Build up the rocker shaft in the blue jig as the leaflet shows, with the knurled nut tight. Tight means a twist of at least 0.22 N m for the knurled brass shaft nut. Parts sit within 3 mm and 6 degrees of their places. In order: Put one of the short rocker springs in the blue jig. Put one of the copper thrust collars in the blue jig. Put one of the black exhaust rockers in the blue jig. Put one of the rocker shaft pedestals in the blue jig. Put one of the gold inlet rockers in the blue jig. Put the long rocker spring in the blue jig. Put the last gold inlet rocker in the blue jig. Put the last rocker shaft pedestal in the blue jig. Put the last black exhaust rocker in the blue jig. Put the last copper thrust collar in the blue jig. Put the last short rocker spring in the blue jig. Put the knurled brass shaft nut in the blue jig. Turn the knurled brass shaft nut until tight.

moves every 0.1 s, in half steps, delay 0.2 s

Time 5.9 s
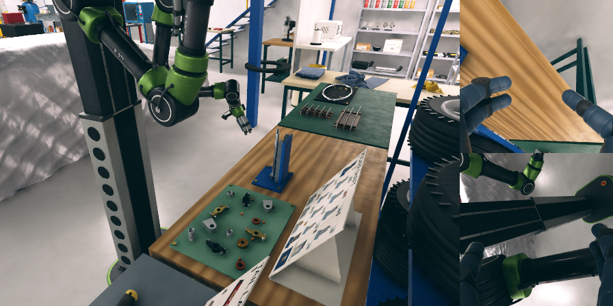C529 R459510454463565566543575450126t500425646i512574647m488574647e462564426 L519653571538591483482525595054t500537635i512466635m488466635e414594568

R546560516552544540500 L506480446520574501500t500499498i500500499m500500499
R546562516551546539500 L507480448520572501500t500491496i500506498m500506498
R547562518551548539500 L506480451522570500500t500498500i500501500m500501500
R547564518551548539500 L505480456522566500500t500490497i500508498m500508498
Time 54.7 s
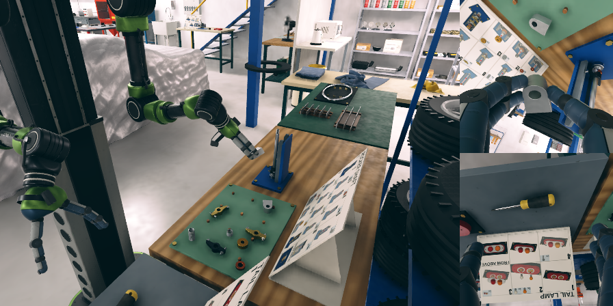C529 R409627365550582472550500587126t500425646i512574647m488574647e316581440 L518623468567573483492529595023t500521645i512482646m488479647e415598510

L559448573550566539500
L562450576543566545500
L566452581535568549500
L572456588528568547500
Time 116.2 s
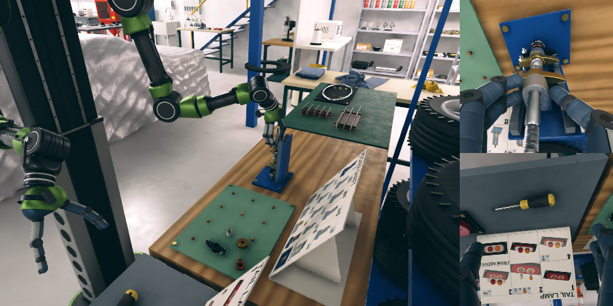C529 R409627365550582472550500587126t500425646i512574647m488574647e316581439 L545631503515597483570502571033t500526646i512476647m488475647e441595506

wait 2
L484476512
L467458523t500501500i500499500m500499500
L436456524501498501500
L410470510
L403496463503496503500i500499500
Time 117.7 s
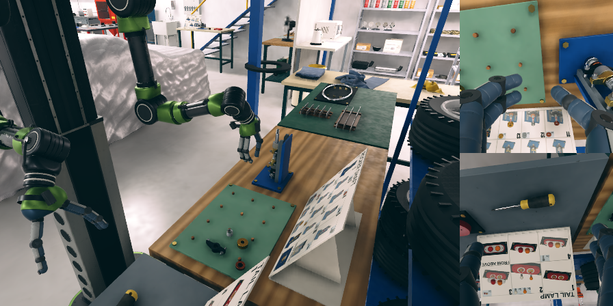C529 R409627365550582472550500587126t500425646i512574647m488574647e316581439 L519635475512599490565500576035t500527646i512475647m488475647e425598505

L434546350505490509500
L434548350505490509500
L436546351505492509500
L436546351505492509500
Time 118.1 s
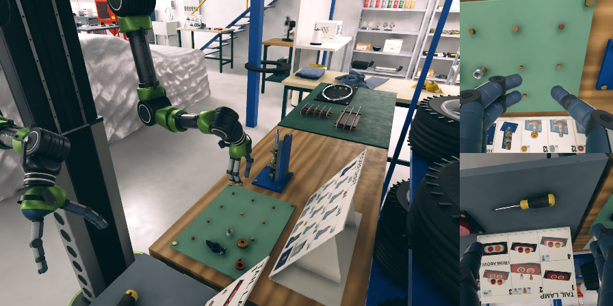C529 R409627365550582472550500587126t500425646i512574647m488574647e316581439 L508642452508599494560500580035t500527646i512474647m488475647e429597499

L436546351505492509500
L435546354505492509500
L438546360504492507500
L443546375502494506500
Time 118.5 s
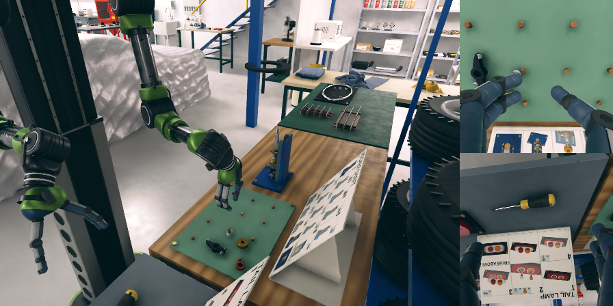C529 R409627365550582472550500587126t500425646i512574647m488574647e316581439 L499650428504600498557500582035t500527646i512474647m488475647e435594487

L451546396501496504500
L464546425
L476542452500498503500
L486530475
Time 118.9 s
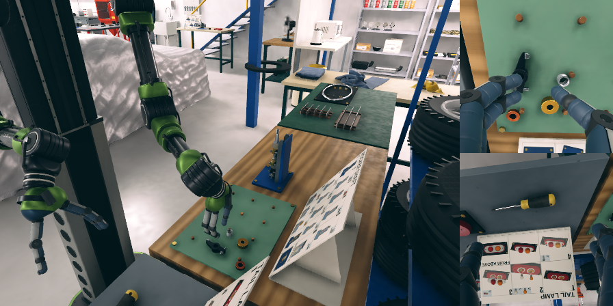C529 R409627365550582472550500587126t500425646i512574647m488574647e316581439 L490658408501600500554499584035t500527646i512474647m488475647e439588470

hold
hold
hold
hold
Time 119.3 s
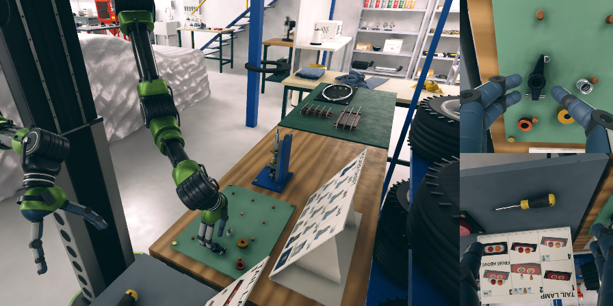C529 R409627365550582472550500587126t500425646i512574647m488574647e316581439 L488663404500600500553499585035t500527646i512474647m488475647e441584463

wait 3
L503498503
hold
hold
L500500503
hold
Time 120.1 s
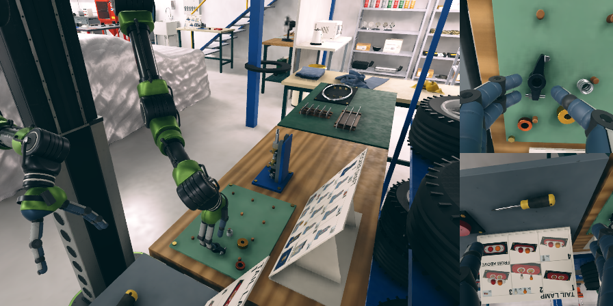C529 R409627365550582472550500587126t500425646i512574647m488574647e316581440 L488663404500600500553500585035t500527646i512474647m488475647e441584463

hold
L500510503
L500520503
L501528504
L503530503
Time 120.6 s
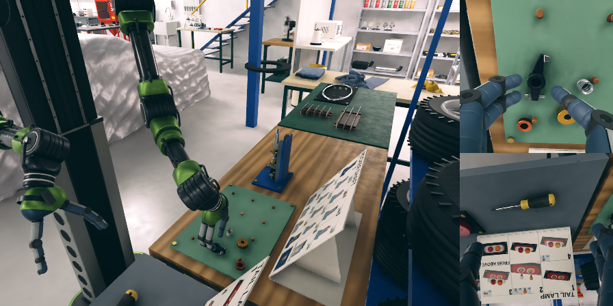C529 R409627365550582472550500587126t500425646i512574647m488574647e316581440 L488664404500600500553500585035t500527646i512474647m488475647e441584463

L501526504500498500500
L500522503t500495500i500505500m500505500
L500514503t500494500m500506500
Lt500494500i500505500
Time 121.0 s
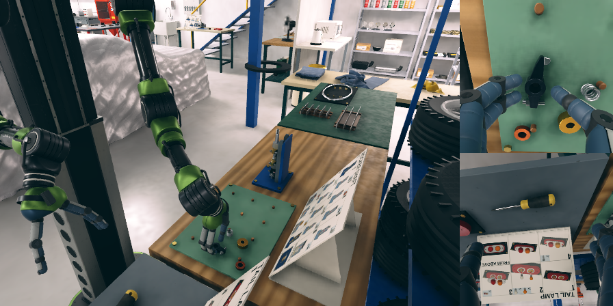C529 R409627365550582472550500587126t500425646i512574647m488574647e316581439 L489668404500600500553500585035t500527646i512475647m488475647e442582461

Lt500494500i500506500m500506500
Lt500494500i500505500m500506500
L499500501t500494500i500506500m500506500
Lt500497499i500502499m500502499
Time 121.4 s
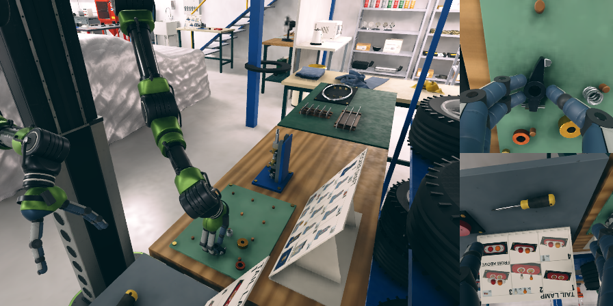C529 R409627365550582472550500587126t500425646i512574647m488574647e316581440 L489670404500600500553500585022t500520646i512480647m488481647e443582460

Lt500493497i500505498m500505498
L498496504500502500500t500489495i500508497m500507497
L501476510500508500500t500488495i500509497m500509497
L503456521500516500500i500510497
L506454537499536499500t500489496
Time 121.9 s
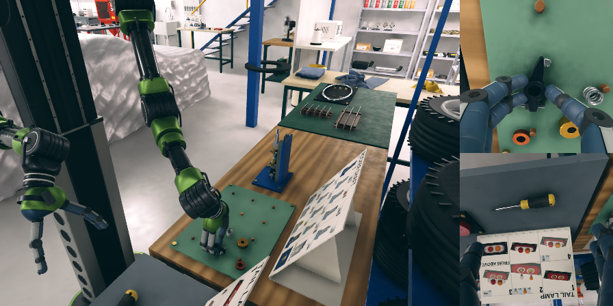C529 R409627365550582472550500587126t500425646i512574647m488574647e316581440 L489670404500600500553500585019t500518646i512482647m488483647e443582460

L508468554500556500500m500510497
L509482564500570500500
L510492566500576500500
L510496563499578499500
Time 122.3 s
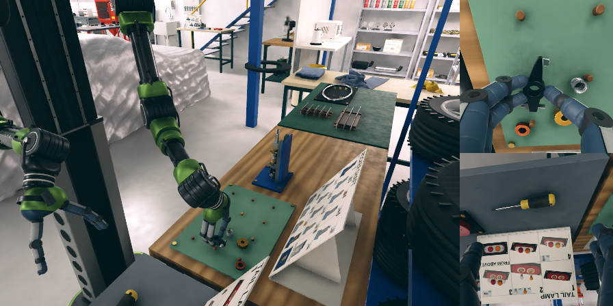C529 R409627365550582472550499587126t500425646i512574647m488574647e316581440 L489664408500600500565500576018t500517645i512482647m488483647e439588469

L511498557499580499500
L509498556500580497500
L508496554500580497500
L509496556500580497500
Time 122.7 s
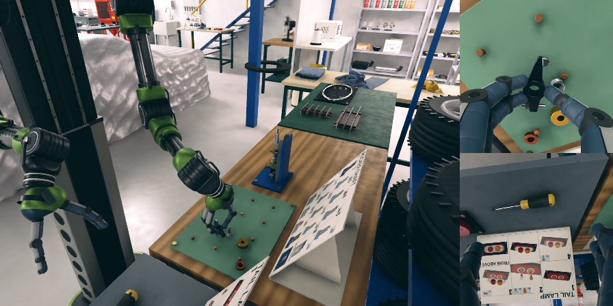C529 R409627365550582472550500587126t500425646i512574647m488574647e316581440 L491663418499600500591501542018t500517645i512482647m488483647e433594484

L509496556499580499500
L509498559499580499500
L510500560499580499500
L510508560499578499500
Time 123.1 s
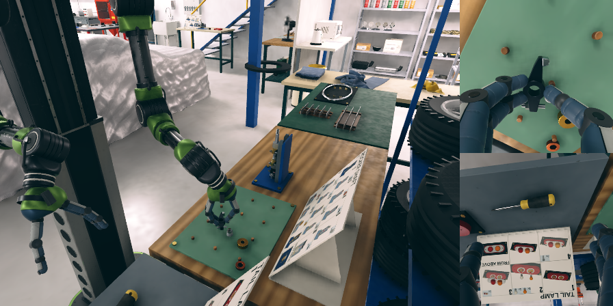C529 R409627365550582472550500587126t500425646i512574647m488574647e316581440 L493663426500600500600500500018t500517645i512482647m488483647e426597496

L511516557499572499500
L509530543500554497500
L506538524500534497500t500492497i500508497m500507497
L502532511499518499500t500497499i500503499m500502499
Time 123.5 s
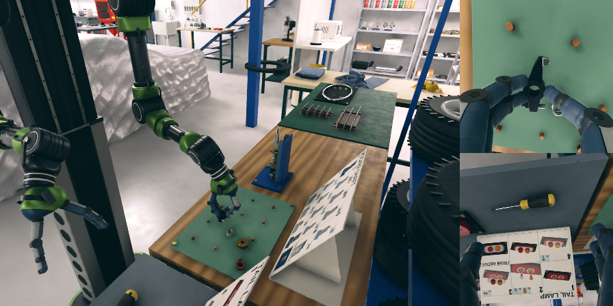C529 R409627365550582472550500587126t500425646i512574647m488574647e316581440 L494664435499600500591501458018t500517645i512482647m488483647e421598506

L500520506500508500500t500501500i500499500m500499500
Lt500502500i500498500m500498500
Lt500503500i500497500m500497500
Lt500504500i500496500m500496500
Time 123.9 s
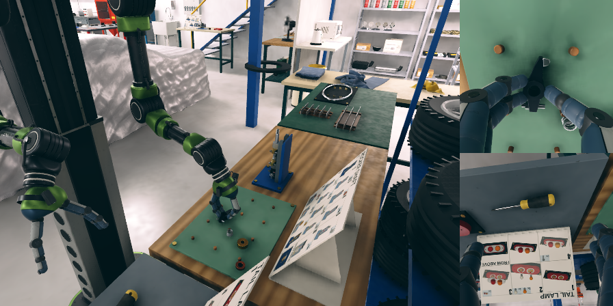C529 R409627365550582472550500587126t500425646i512574647m488574647e316581439 L495669438500600500583500445020t500518645i512481647m488482647e419598507

Lt500507500i500493500m500492500
Li500496500m500494500
hold
Lm500499500
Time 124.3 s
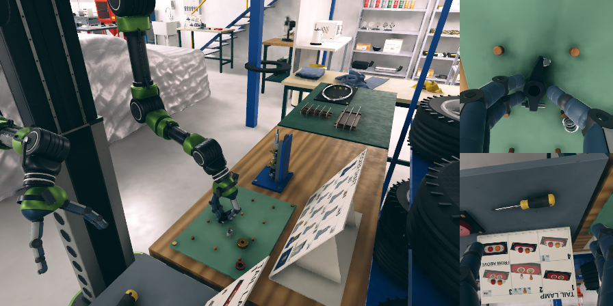C529 R409627365550582472550500587126t500425646i512574647m488574647e316581439 L495670438500600500583500445028t500523646i512477647m488478647e419598507

hold
hold
L500474500500496500500
L500450500500488500500t500504500i500496500m500497500
L500432500497466500500t500512500i500488500m500488500
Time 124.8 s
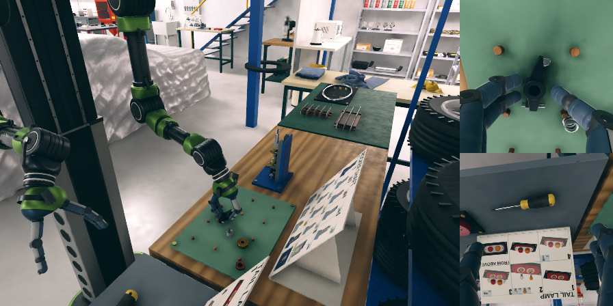C529 R409627365550582472550500587126t500425646i512574647m488574647e316581439 L495670438500600500583500445035t500527646i512474647m488474647e419598507

L499430501496442501500t500520500i500480500m500480500
L500432503494424502500t500518500i500482500m500481500
L500436503494414502500m500487499
L501440504493410501500i500494499
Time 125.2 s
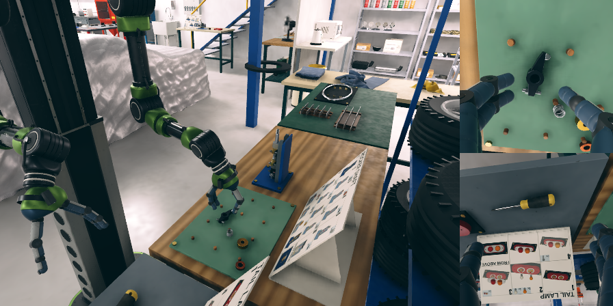C529 R409627365550582472550500587126t500425646i512574647m488574647e316581439 L495660438499600498592500462061t500540646i512461647m488461647e419598508

L501448504494408500500
L501472504494408500500t500501500
L501498504496408498500
L500526503496412498500
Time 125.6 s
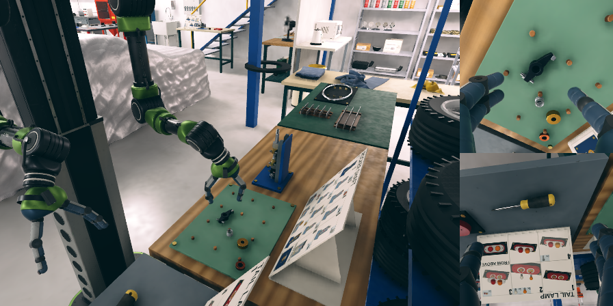C529 R409627365550582472550500587126t500425646i512574647m488574647e316581439 L495651439500600494600500509078t500548646i512453647m488453646e420598506

L500542503495414497500
L499548501496424496500
L499548501497434497500
L500544500499452499500
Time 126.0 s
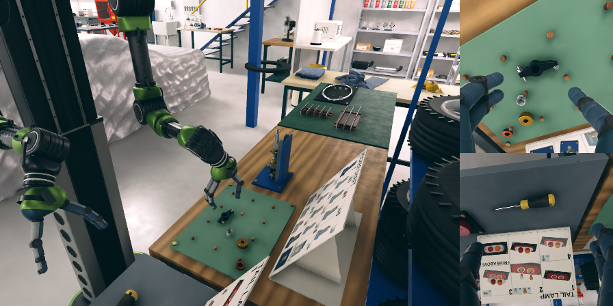C529 R409627365550582472550500587126t500425646i512574647m488574647e316581439 L495655439505600493584500555079t500548646i512453646m488452646e424598502

L500542503499468499500
L500528503
L499516501
hold
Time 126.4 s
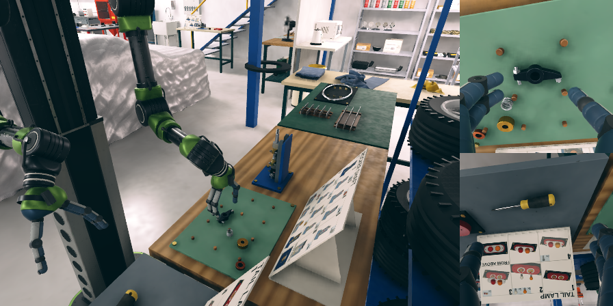C529 R409627365550582472550500587126t500425646i512574647m488574647e316581439 L495662439508599493567500575079t500548646i512453646m488452646e426597498

hold
L499500501
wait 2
L500510503500498500500
L498522504500496500500
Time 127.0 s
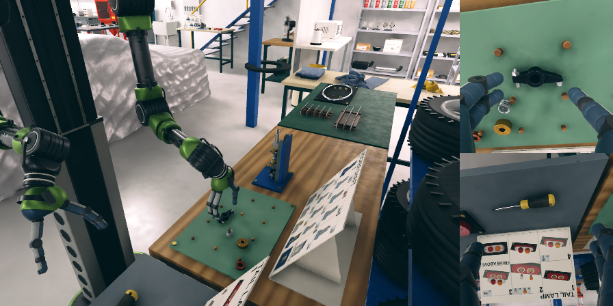C529 R409627365550582472550500587126t500425646i512574647m488574647e316581439 L495663439508599493565500576079t500548646i512453646m488452646e427597497

L498530504
L498530504500496500500
L498526504
L499520501500496500500t500496500i500504500m500505500
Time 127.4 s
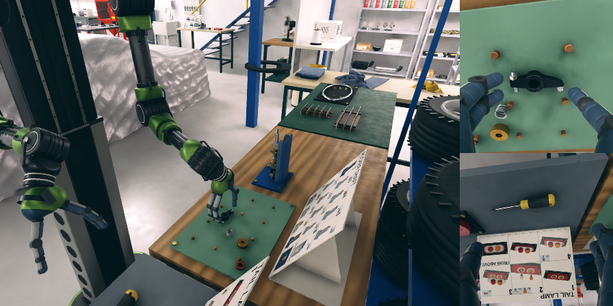C529 R409627365550582472550500587126t500425646i512574647m488574647e316581439 L495667439508599493564500577079t500548646i512453646m488452646e427597497

L499514501t500495500i500505500
Li500505500m500505500
L499504501t500495500i500505500m500505500
Lt500501500i500505500m500505500
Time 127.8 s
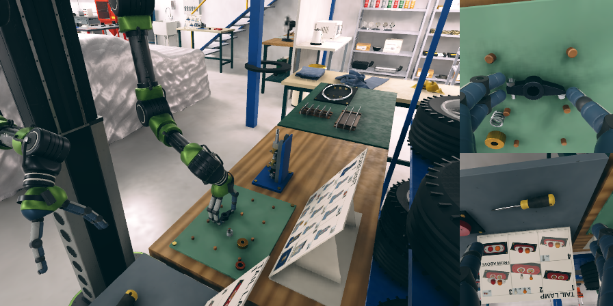C529 R409627365550582472550500587126t500425646i512574647m488574647e316581439 L495670440508599494563500578072t500545646i512456646m488456646e428597496

Lt500500499i500501500m500501500
Lt500496500i500503500m500502500
Lt500491499i500504500m500504500
L500494503t500489500i500506500m500506500
L500472503
L502444506t500490499i500508499m500508499
L518414524t500491499i500509499m500509499
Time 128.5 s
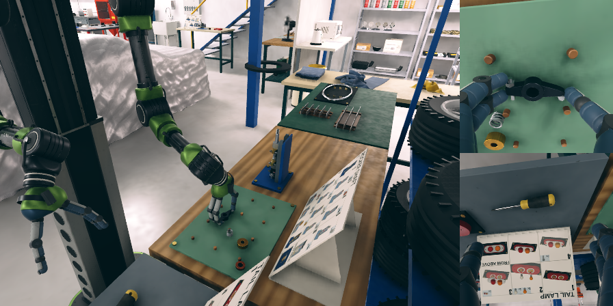C529 R409627365550582472550500587126t500425646i512574647m488574647e316581439 L495670440508599494563500578068t500543645i512458647m488458647e428597496

L535394546
L554386570
L566388586500498500500
L573392595
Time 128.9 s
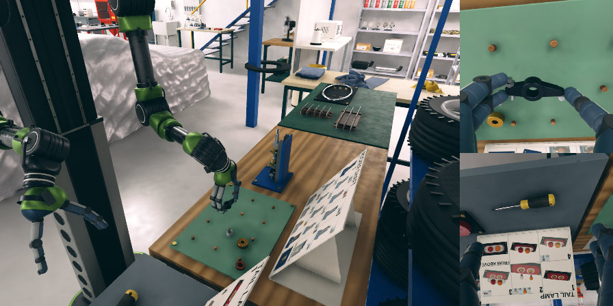C529 R409627365550582472550500587126t500425646i512574647m488574647e316581439 L498657443508599493563500578067t500542645i512458646m488458646e427597498

L576394598
L577396600501498499500
L577396600
L577396600501496499500
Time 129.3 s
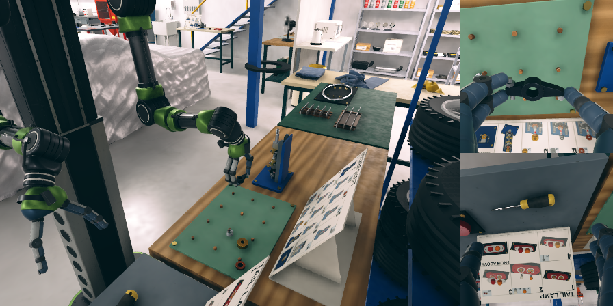C529 R409627365550582472550500587126t500425646i512574647m488574647e316581440 L510640458508599493562501578067t500543645i512458646m488458646e427597501

L579398601
L580400603
L581406604501498499500
L583416606501498499500
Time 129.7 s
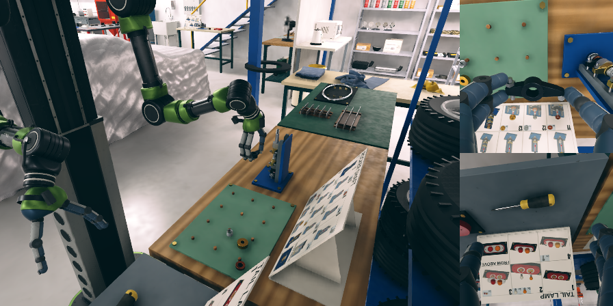C529 R409627365550582472550500587126t500425646i512574647m488574647e316581440 L522624473508599493561501579067t500543645i512458646m488458646e433597500

L584430607
L579452601501498499500
L569472591
L555488574
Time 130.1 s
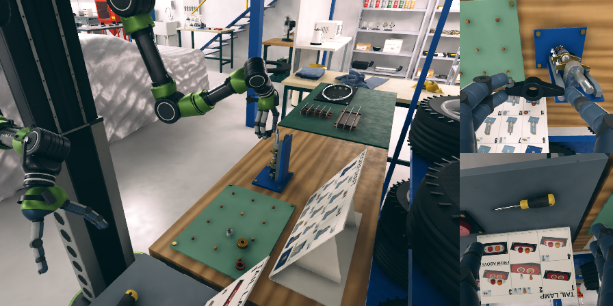C529 R410627365550582472550500587126t500425646i512574647m488574647e316581440 L536611490508599493560500580067t500543645i512458646m488458646e444594500

L542494556
L523498535
hold
hold
